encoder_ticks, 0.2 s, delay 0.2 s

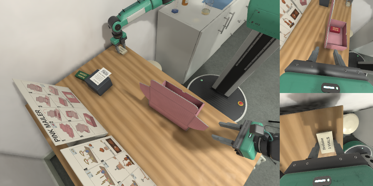R joints 17 63 -17 64 66 -82 74, 486 -725 20, -2 0 -100, -100 0 2, 49. L joints 80 36 -90 84 117 -50 -51, 667 53 215, 3 -71 -71, -100 -7 2, 50. Torso joints 708. Base. Camera 952 -47 770, -33 -37 -87, -68 73 -6
2243,2769,1854,2775,2797,1118,2890,49,2961,2454,1019,3008,3382,1476,1467,50,708,0,0,2048

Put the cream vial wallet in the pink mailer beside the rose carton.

2245,2771,1854,2778,2798,1113,2891,44,2961,2454,1019,3008,3382,1476,1467,50,708,0,0,2048
